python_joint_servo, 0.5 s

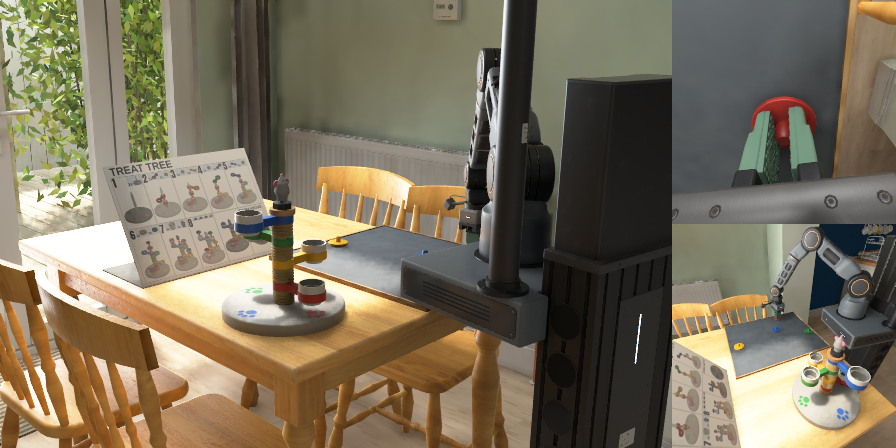R joints 37 48 102 0 30 131, 424 -277 34, 0 -1 -100, 22 -98 1, 13. Torso joints 508. Base. Camera -903 1136 592, 78 -57 -25, -59 -81 0
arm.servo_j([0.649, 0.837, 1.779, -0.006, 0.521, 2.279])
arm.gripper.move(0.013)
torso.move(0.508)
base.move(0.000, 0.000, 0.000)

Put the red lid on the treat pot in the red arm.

arm.servo_j([0.638, 0.684, 1.852, 0.003, 0.599, 2.261])
arm.gripper.move(0.006)
